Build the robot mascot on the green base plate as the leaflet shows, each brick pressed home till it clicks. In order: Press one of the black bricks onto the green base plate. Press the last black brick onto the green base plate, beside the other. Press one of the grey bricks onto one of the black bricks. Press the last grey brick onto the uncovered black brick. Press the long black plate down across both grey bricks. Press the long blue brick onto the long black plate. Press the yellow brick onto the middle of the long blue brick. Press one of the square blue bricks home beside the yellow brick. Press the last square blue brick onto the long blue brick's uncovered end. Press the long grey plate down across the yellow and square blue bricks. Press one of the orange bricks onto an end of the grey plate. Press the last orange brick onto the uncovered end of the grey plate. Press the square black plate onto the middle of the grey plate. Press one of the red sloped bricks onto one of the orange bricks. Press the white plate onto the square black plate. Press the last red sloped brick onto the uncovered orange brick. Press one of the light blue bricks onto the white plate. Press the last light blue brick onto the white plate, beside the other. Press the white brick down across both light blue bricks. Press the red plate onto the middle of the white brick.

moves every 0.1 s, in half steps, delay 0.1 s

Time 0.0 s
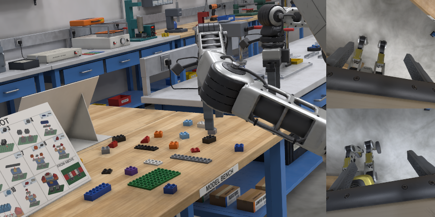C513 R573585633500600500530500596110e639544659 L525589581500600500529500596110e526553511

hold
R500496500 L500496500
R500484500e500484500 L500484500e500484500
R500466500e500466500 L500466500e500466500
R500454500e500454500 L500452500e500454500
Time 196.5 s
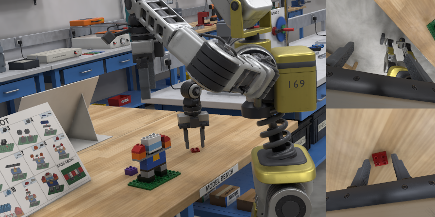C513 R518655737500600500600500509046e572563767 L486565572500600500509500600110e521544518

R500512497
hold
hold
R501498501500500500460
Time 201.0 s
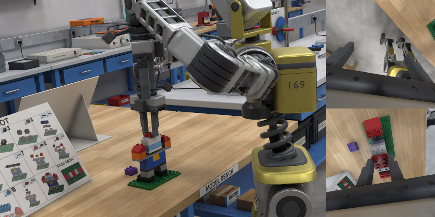C513 R480620670499600500578500437030e503561738 L486565572500600500509500600110e521544518

hold
hold
R500508500
R500502500500500497523
R500500500
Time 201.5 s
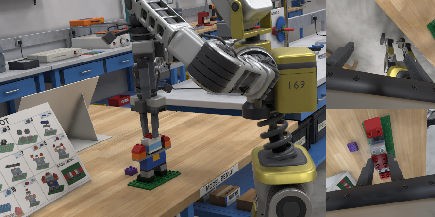C513 R480620670500600500578500437030e503562738 L486565572500600500509500600110e521544518

R500500500500500500500
hold
R500498500
R500486500
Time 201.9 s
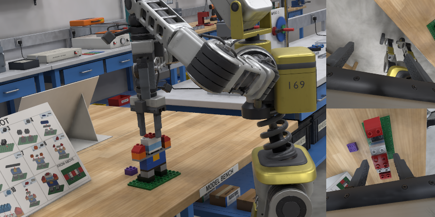C513 R480620670500600500578500437053e503562738 L486565572500600500509500600110e521544518

R503468500500500500504
R511444503
R527428508500500500506
R556434516
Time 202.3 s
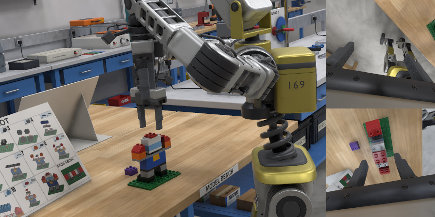C513 R483610670500600500578500437063e504557739 L486565572500600500509500600110e521544518

R583448524e534468537
R594460527e538472538
R590466526
R567476519
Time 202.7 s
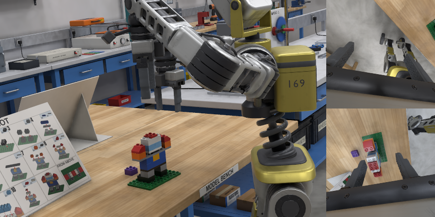C513 R499601675499600500578500437063e510552745 L486565572500600500509500600110e521543518

R542484513
R520494506
hold
hold
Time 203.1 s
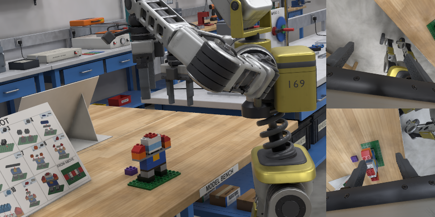C513 R507598677500600500578500437063e514550749 L486565572500600500509500600110e521543518

R500500500
hold
hold
hold
